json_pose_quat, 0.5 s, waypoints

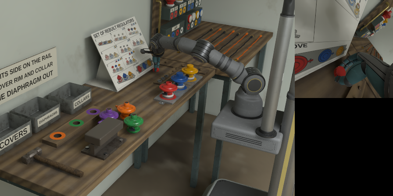R 606 -159 23, 0 0 -100, 30 -95 0, 26, tips 13 19 104, 20 58 105, 5 57 105. Base. Camera -254 1806 850, 38 -82 -42, -90 -43 4
{"arm": {"position": [0.606, -0.159, 0.023], "rotation": [0.000, -0.988, -0.154, 0.001], "gripper": 0.026, "thumb": [0.013, 0.019, 0.104], "index": [0.020, 0.058, 0.105], "middle": [0.005, 0.057, 0.105]}, "base": [0.000, 0.000, 0.000]}

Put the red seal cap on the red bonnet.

{"arm": {"position": [0.595, -0.143, 0.102], "rotation": [-0.004, -0.969, -0.249, 0.001], "gripper": 0.012, "thumb": [0.014, 0.040, 0.098], "index": [0.018, 0.046, 0.102], "middle": [0.004, 0.047, 0.101]}}
